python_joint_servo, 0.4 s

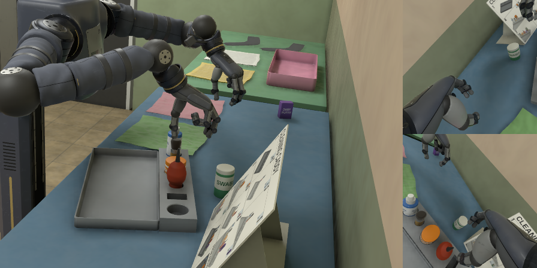R joints 68 81 -59 127 82 -64 18, 454 -280 183, 0 0 -100, 87 49 0, 69, tips 15 5 124, 24 89 125, 6 89 125, -10 40 66, -21 39 59. L joints 76 35 -69 118 55 -84 52, 506 53 171, 0 0 -100, -91 42 0, 41, tips 15 -18 124, 23 -75 125, 7 -75 126, -10 -40 66, -21 -39 60. Torso joints 661. Base. Camera 594 -1490 669, -9 92 -37, 99 13 9
right.servo_j([1.187, 1.406, -1.025, 2.210, 1.432, -1.117, 0.312])
right.gripper.move(0.069)
right.move_thumb(0.015, 0.005, 0.124)
right.move_index(0.024, 0.089, 0.125)
right.move_middle(0.006, 0.089, 0.125)
right.move_ring(-0.010, 0.040, 0.066)
right.move_little(-0.021, 0.039, 0.059)
left.servo_j([1.318, 0.614, -1.197, 2.055, 0.969, -1.469, 0.903])
left.gripper.move(0.041)
left.move_thumb(0.015, -0.018, 0.124)
left.move_index(0.023, -0.075, 0.125)
left.move_middle(0.007, -0.075, 0.126)
left.move_ring(-0.010, -0.040, 0.066)
left.move_little(-0.021, -0.039, 0.060)
torso.move(0.661)
base.move(0.000, 0.000, 0.000)

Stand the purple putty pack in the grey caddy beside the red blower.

right.servo_j([1.300, 1.337, -1.107, 2.191, 1.314, -1.208, 0.544])
right.gripper.move(0.070)
right.move_index(0.024, 0.090, 0.125)
right.move_middle(0.006, 0.090, 0.125)
left.servo_j([1.322, 0.613, -1.195, 2.056, 0.972, -1.472, 0.904])
left.move_thumb(0.015, -0.019, 0.124)
left.move_ring(-0.010, -0.041, 0.066)
torso.move(0.659)
